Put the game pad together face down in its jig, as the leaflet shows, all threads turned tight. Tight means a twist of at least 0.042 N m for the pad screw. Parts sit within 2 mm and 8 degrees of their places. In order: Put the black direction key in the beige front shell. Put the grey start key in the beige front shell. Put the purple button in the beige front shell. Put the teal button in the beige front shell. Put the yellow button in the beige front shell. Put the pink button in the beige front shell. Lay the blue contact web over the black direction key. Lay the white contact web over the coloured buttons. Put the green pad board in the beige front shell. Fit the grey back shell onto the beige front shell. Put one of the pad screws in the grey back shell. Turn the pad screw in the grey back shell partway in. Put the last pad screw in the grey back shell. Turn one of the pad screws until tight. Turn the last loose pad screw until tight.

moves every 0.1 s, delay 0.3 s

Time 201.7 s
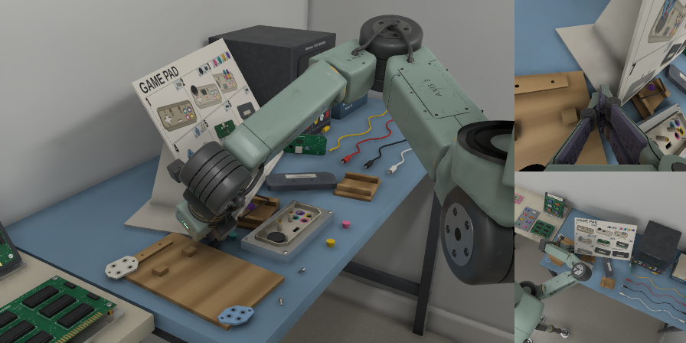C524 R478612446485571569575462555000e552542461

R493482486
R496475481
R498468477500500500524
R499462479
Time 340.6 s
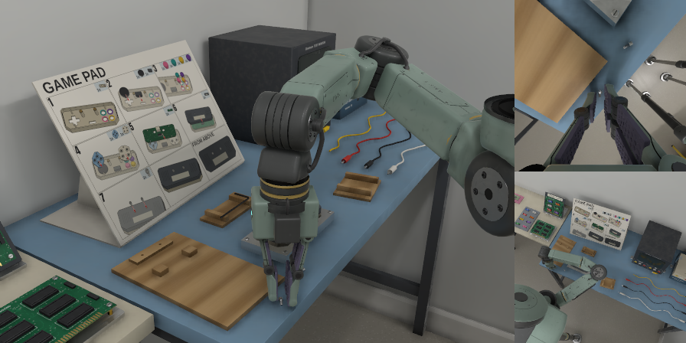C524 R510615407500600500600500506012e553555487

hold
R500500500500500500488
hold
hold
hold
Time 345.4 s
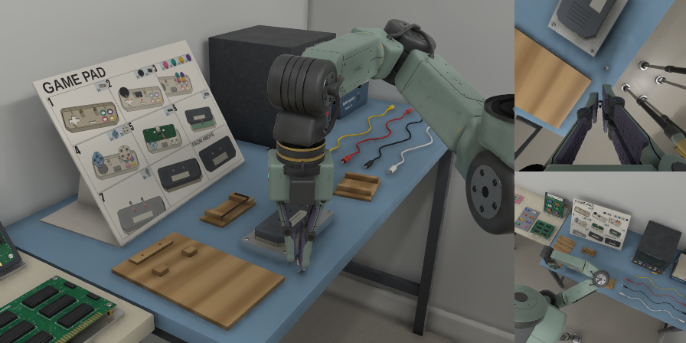C524 R517602421503599510600497495006e567546489

R522500552518515495500e527482496
R522500552518514495500e525483495
R521500551518514495500e522485495
R521501551517514495500
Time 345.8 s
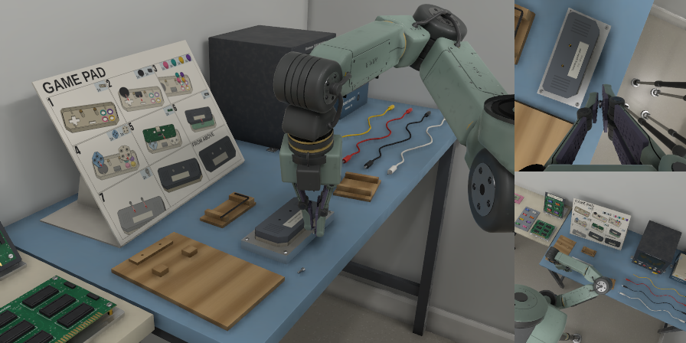C524 R526602442514594531596495474006e580540488

R520501551517515495500
R518505544515513496500
R513514532512509497500
R507521518507504498500
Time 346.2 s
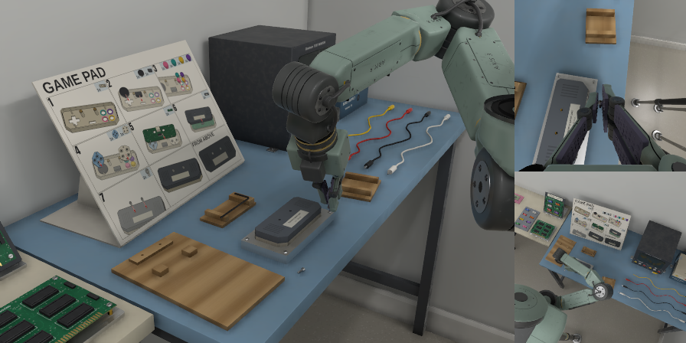C524 R535602465530582549587497451006e589535486

R502523506
R498517498
R497509495
R496502494
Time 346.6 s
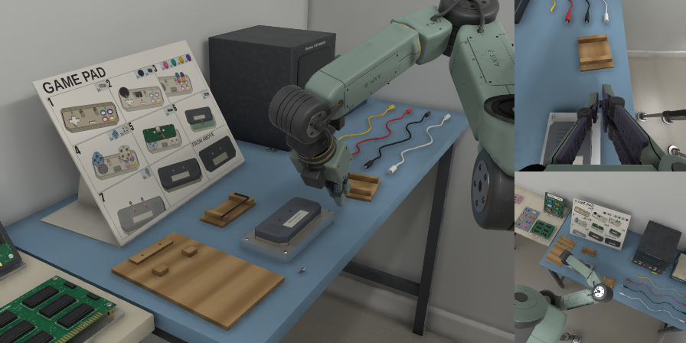C524 R538609472535576554584499446006e588535486

R496500494
R497500496496500503500
R498501498490500507500e526512504
R499500499484500510500
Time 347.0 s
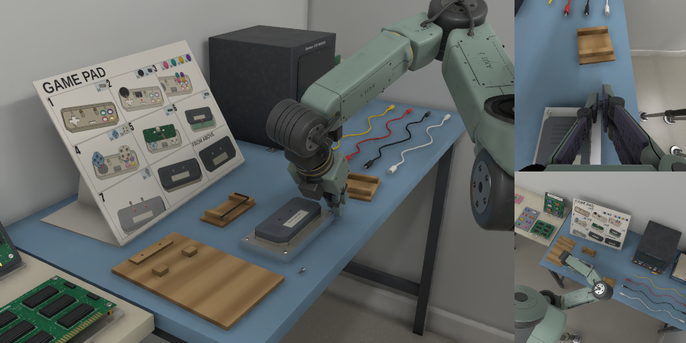C524 R537611470535576554584500446006e585536487

R499500500482500512500
R500500500481500512500
R500500500482500512500
R500500500482500512500e545514492
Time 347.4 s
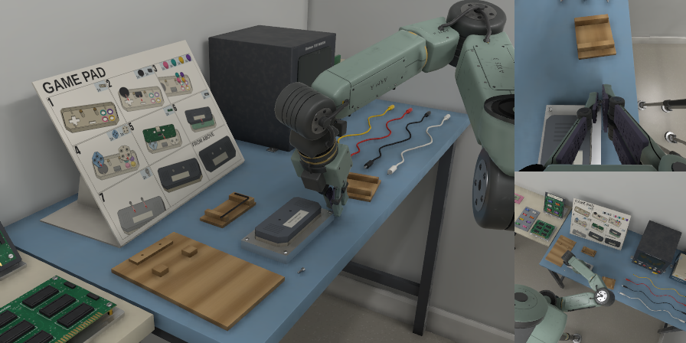C524 R537611470526588540584500446006e599541488

R500501500481500513500e544512488
R500501500483500512500
R500501500485500510500
R499500500489500507500
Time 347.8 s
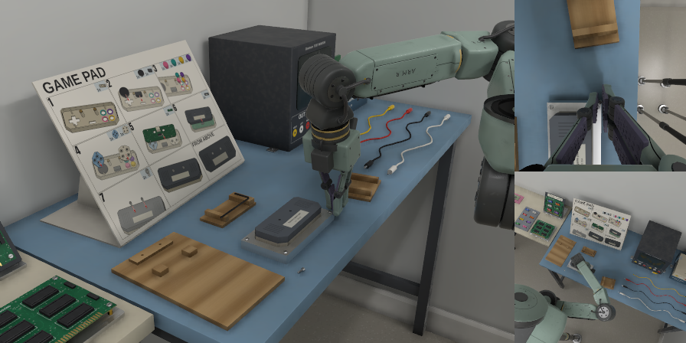C524 R537611470510598516584500446005e618548485

hold
hold
hold
R501496502
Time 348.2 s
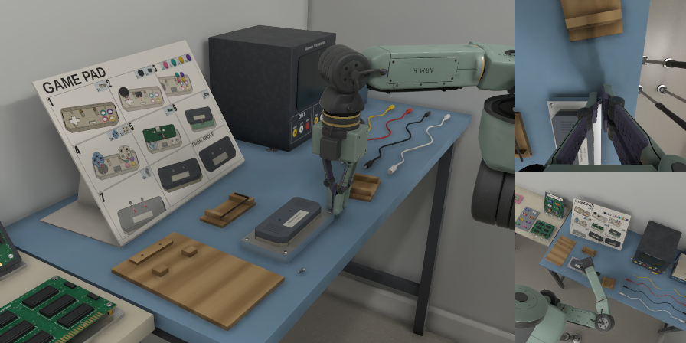C524 R537611471501600500584500445005e626556484

R503491504499499501500
R502483504499496500500
R498479501500490500500
R495483498500479500500e491500504
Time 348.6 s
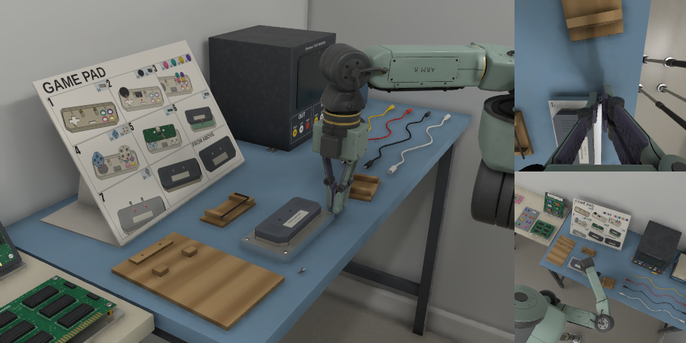C524 R538610471500600500584500446005e627556483

R494492498500470500500e490510507
R493498498500466500500e489509507
R492500497500464500500e491495503
R492500496500463500500e492495503
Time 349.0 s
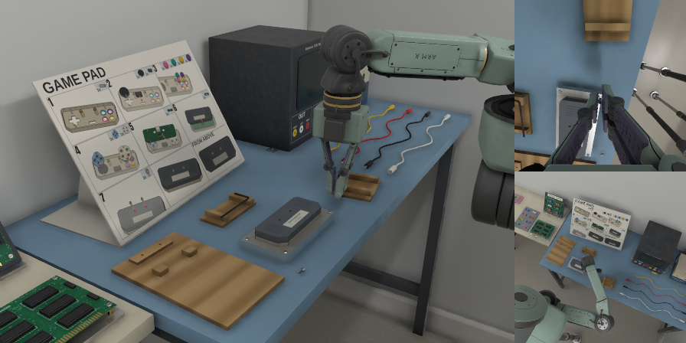C524 R536603471500600500595500470005e625556484

R492499495500464500500
R492499495500464500500
R492500496500464500500e492494502
R492500495500464501500e493493501
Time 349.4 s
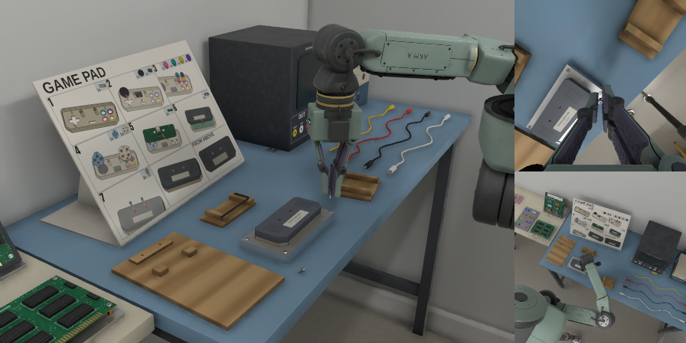C524 R533603470500600500598500521005e621556486

R493499495500464501500
R493499495500464500500
R493500495500463500500e491496502
R492500494500464500500e492492501
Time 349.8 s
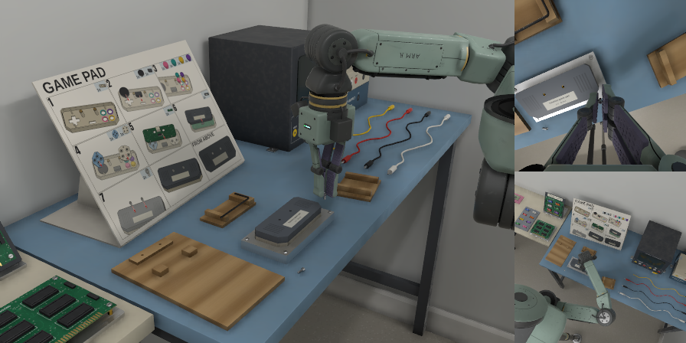C524 R530603468500600500575500567005e617556487

R493499494500464500500
R494499494500464500500
R494500494500465500500e492501503
R494500494500464500500e494494501
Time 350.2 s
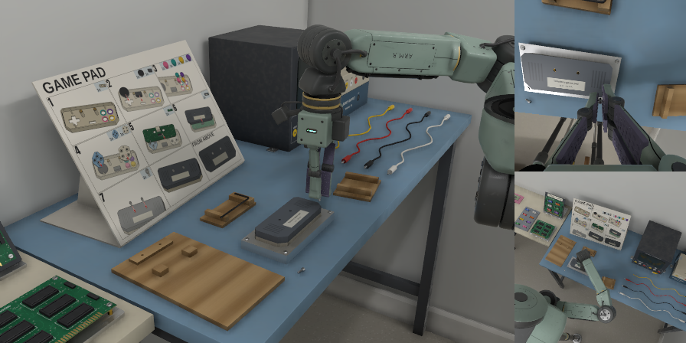C524 R527602465500600500531500595005e613555489

R494499494500464500500e493498502
R495499494499463500500
R495500494500463500500e492500502
R495500494500464500500e495492500
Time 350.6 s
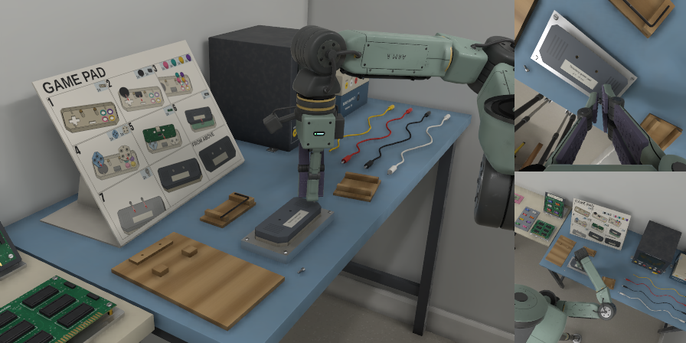C524 R524602463500600500480500598005e609555490

R495499494500465500500
R495500495499464500500e492505503
R496500495500464500500e497497501
R496500495500464501500e497496500
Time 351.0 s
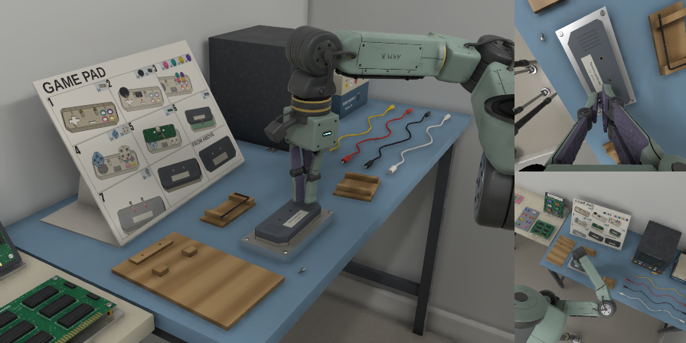C524 R522602460500600500434500575005e606555491

R496499495500464501500
R496500496500465500500
R496500496500464500500e494496500
R496500496500464500500e496493499
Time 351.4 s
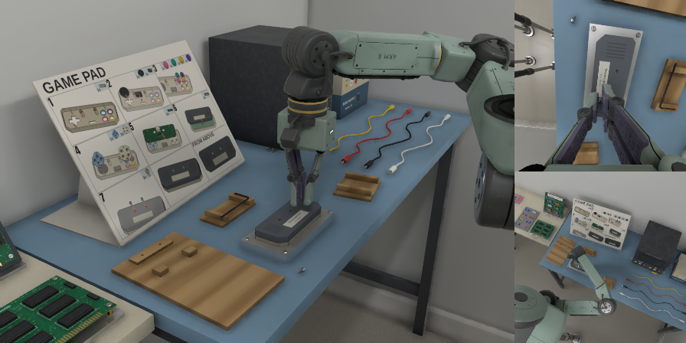C524 R521602458500600500405500532005e604555491

R497499496500464500500e494501501
R497500497500463500500e492509503
R496500497500464500500e495496500
R496500497500464500500e495493499
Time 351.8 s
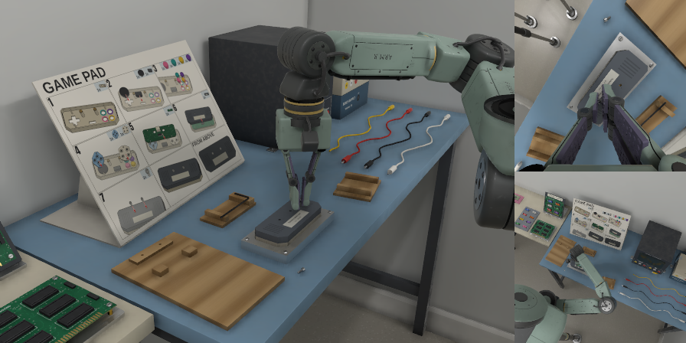C524 R519602457500600500403500475005e601555492

R496500497500463500500e493501501
R496500498500464500500e494501501
R495500498500465500500e495496500
R495499498500464500500e495499501
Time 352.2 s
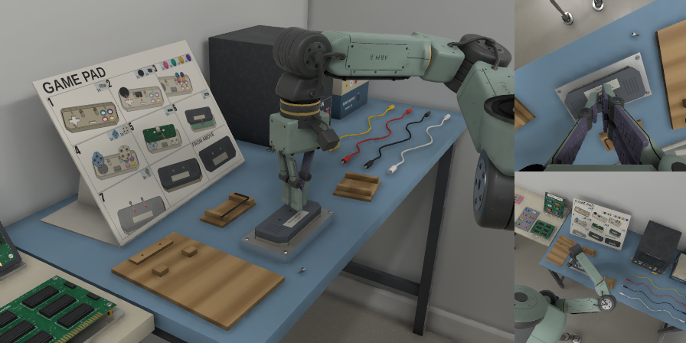C524 R518602455500600500425500434005e599555492

R495500498500463500500
R495500498500464500500
R494500498500464500500
R495501499500465500500
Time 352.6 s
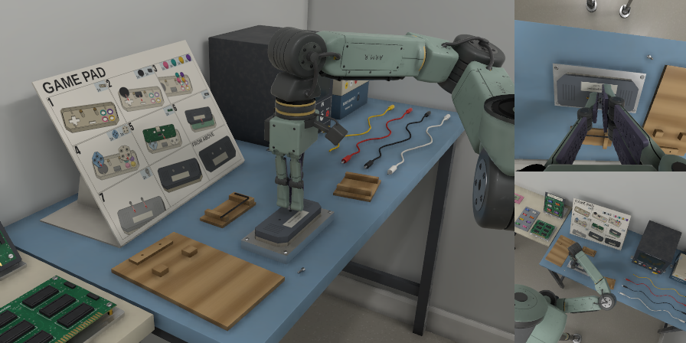C524 R516602455500600500467500406005e596556493

R495502498500465500500
R496504498500473500500
R496506499500482500500
R498506500500492500500
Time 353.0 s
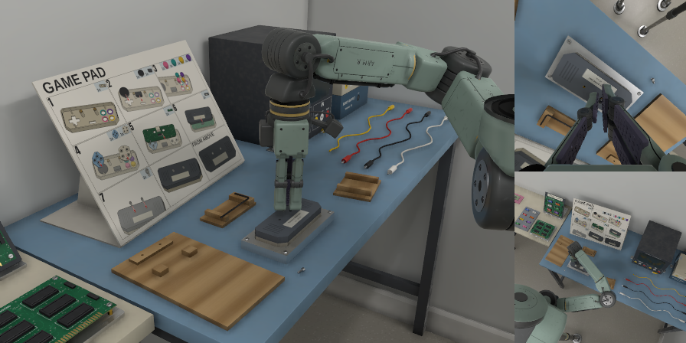C524 R513602454500600500517500401005e592562494

hold
R500500500
R500499500500500500500
hold
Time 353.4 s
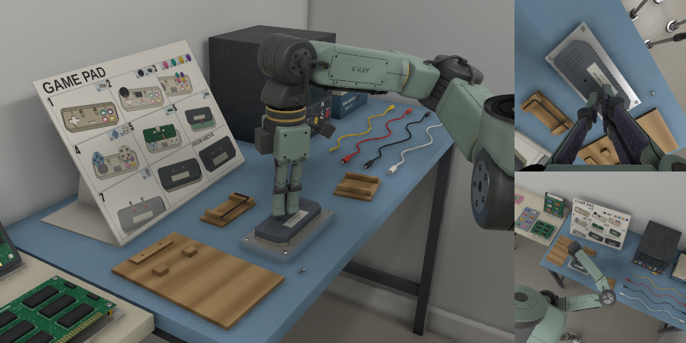C524 R512604454500600500533500406005e590564494

hold
R500503500
R499505500
R499506501
R500505500
R500505500
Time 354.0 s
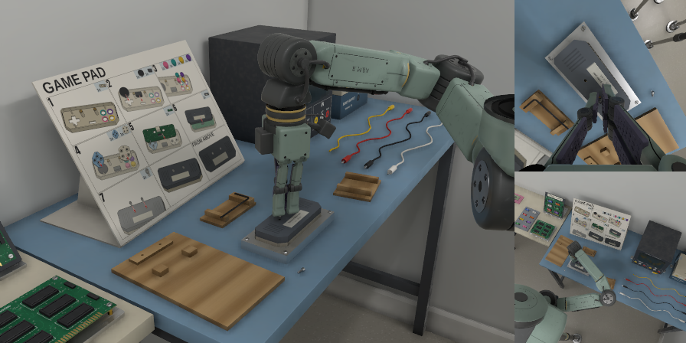C524 R512605454500600500533500406005e590565494

R500504500
R500503500
hold
hold
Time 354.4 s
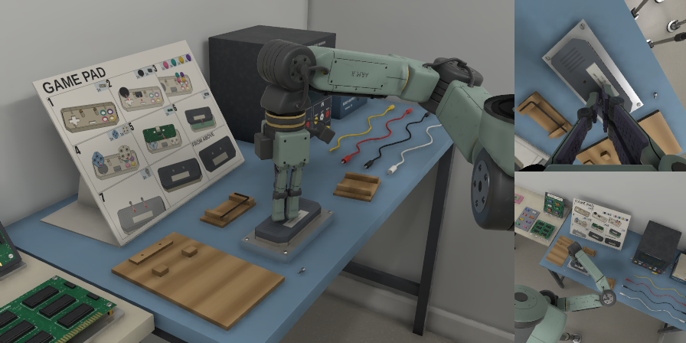C524 R512607454500600500533500406005e590566495

R500500498500525500500
R500500497500550500500
R500500496500561500500
R499500497500562500500
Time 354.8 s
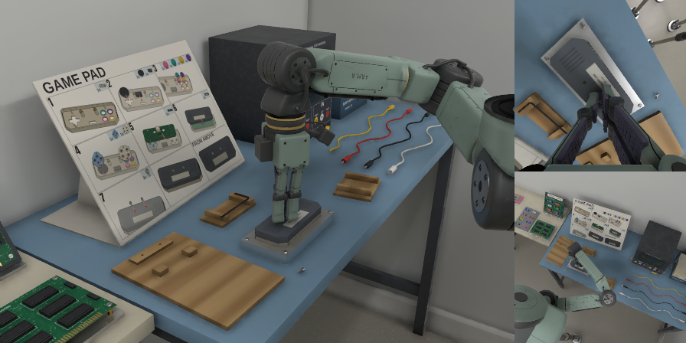C524 R512607454500600500530500405005e591565494

R498500497500563500500e503477496
R498500497500563500500
R497500498500563500500
R497500499500564500500
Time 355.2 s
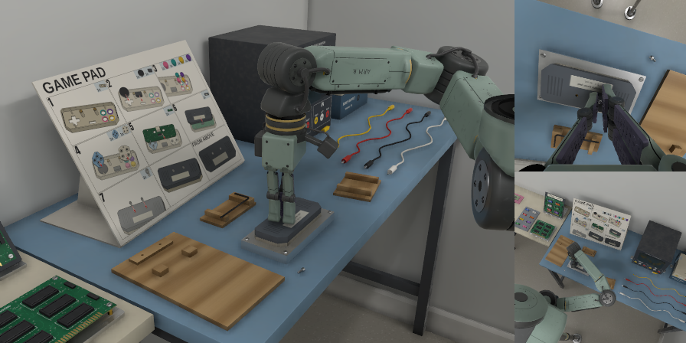C524 R512607452500600500447500415005e592556493

R496500500500563500500
R496500500500564500500
R497500501500563500500e499491497
R497500502500562500500e499497499
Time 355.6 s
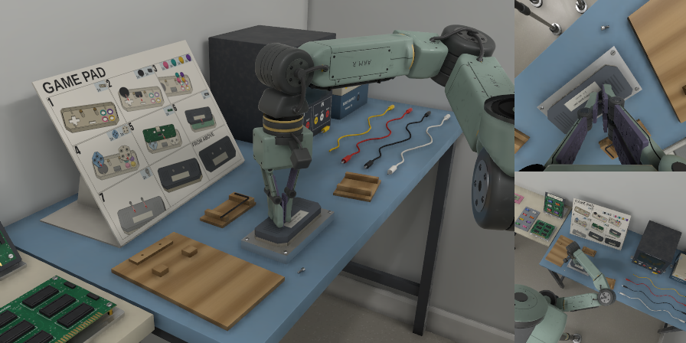C524 R511607452500600500401500489005e592547491

R497500503500563500500e498503501
R498500503500564500500e499500500
R499500503501563500500e500503501
R499500503501564500500
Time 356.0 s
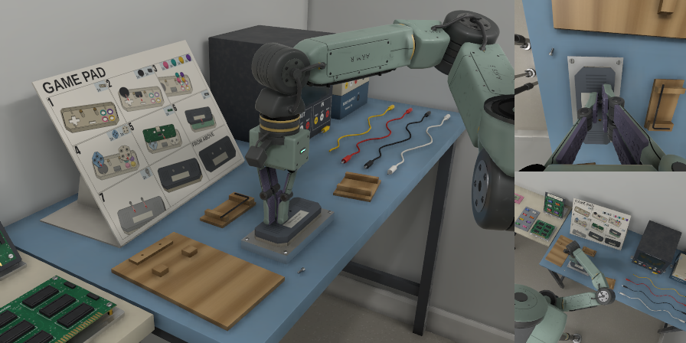C524 R509607452500600500438501578005e592544490

R500500503500563500500e502500500
R501500504500563500500e503498499
R501500503500563500500e503505502
R502500503500563500500e503498499
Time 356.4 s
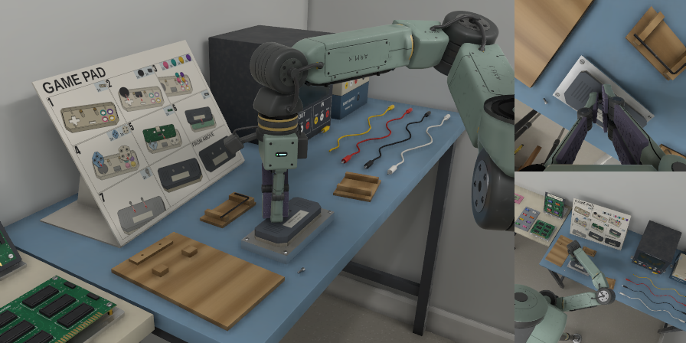C524 R509607453500600500511500599005e592543489

R503500502500563500500e503504501
R503500502500564500500e504498499
R503500501500562500500e503503500
R504500500500562499500e503496498
